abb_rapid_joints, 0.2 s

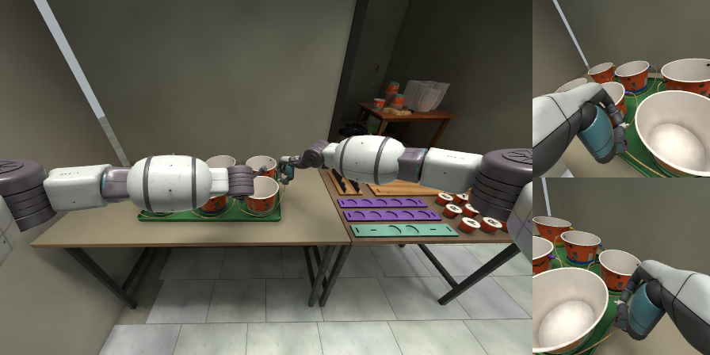R joints 114 36 -103 80 81 -31 37, 912 -69 915, -1 30 -95, 95 31 9, 0, tips 25 45 133, 27 70 135, 9 56 79. L joints 112 38 -100 109 38 -92 130, 783 126 917, 27 -11 -96, -65 -75 -10, 0, tips 24 -44 133, 28 -68 136, 9 -55 79. Torso joints 442. Base. Head 0 35. Camera 222 0 1414, 82 0 -57, 0 -100 0
T_ROB_R: MoveAbsJ [114.4,35.8,-102.5,79.9,80.8,-31.4,37.0], vmax, fine, tool0;
T_ROB_R: g_MoveTo 0.0;
T_ROB_R: Set_thumb [24.9,45.3,133.5];
T_ROB_R: Set_index [27.2,69.6,135.5];
T_ROB_R: Set_middle [8.8,56.0,78.8];
T_ROB_L: MoveAbsJ [111.7,38.1,-100.0,109.3,37.9,-91.5,130.1], vmax, fine, tool0;
T_ROB_L: g_MoveTo 0.0;
T_ROB_L: Set_thumb [24.3,-44.3,133.2];
T_ROB_L: Set_index [27.5,-68.5,135.6];
T_ROB_L: Set_middle [8.7,-55.4,79.0];
Set_torso [441.7];
Set_base [0.0,0.0,0.0];
Set_head [0.1,35.0];

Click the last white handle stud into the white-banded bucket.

T_ROB_R: MoveAbsJ [110.6,36.2,-98.5,77.3,93.0,-29.6,21.9], vmax, fine, tool0;
T_ROB_R: g_MoveTo 0.5;
T_ROB_R: Set_thumb [25.8,52.2,130.5];
T_ROB_R: Set_index [28.6,62.0,131.3];
T_ROB_R: Set_middle [8.8,56.0,79.0];
T_ROB_L: MoveAbsJ [111.9,36.9,-100.7,108.1,38.3,-91.1,129.7], vmax, fine, tool0;
T_ROB_L: Set_thumb [25.3,-53.4,129.1];
T_ROB_L: Set_index [29.1,-60.5,131.4];
T_ROB_L: Set_middle [8.7,-55.5,79.0];
Set_torso [443.2];
